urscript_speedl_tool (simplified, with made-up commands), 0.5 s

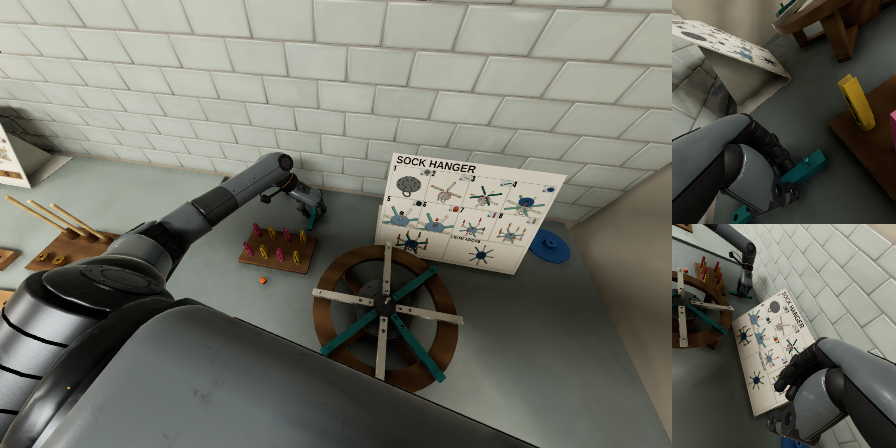R 520 288 131, 1 100 1, -52 0 85, 23, tips 17 27 124, 25 66 125, 6 67 125, -13 40 67. L -82 628 486, 4 100 1, -99 4 16, 11, tips 16 -32 124, 25 -60 125, 6 -60 125, -13 -40 62. Base. Camera 1445, 0 81 58, 100 0 0

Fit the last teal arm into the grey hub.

right: speedl(in_tool([0.000, 0.000, 0.000, 0.00, 0.00, 0.00]), a=5)
right: rq_move(193)
right: set_thumb([0.000, 0.000, 0.000])
right: set_index([0.000, 0.000, 0.000])
right: set_middle([0.000, 0.000, 0.000])
right: set_ring([0.000, 0.000, 0.000])
left: speedl(in_tool([0.021, -0.020, -0.104, 0.00, 0.01, 0.23]), a=5)
left: rq_move(255)
left: set_thumb([0.000, 0.000, 0.000])
left: set_index([0.000, 0.000, 0.000])
left: set_middle([0.000, 0.000, 0.000])
left: set_ring([0.000, -0.002, -0.007])
set_base([0.000, 0.000, 0.000])
